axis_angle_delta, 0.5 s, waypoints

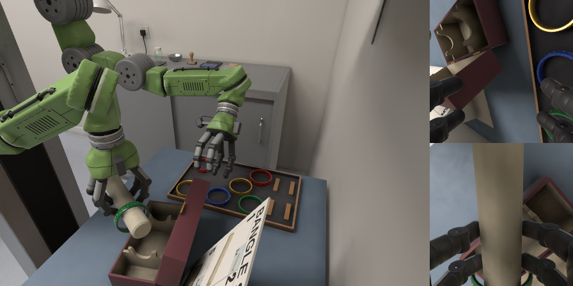R 440 -119 140, 0 0 -100, 54 84 0, 32, tips 18 -24 146, 18 24 145, -18 24 146, -18 -24 145. L 572 72 120, -1 -70 -72, 22 70 -68, 74, tips 19 45 146, 18 -45 147, -18 -45 146, -18 45 146. Base. Camera 770 -428 536, -30 79 -53, 94 35 -1

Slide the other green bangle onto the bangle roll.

right position: 0.0 0.0 0.0; rotation: -0.01 -0.01 -1.00 42.7; gripper: 1.8; thumb: 0.0 2.8 -1.2; index: 0.0 -4.4 -2.5; middle: 0.0 -4.4 -2.5; ring: 0.0 4.0 -2.0
left position: 5.3 -0.6 -2.0; rotation: 0.96 -0.25 -0.14 21.7; gripper: 7.4; index: 0.0 0.0 0.0; middle: 0.0 0.0 0.0; ring: 0.0 0.0 0.0
base: 0.0 0.0 0.0
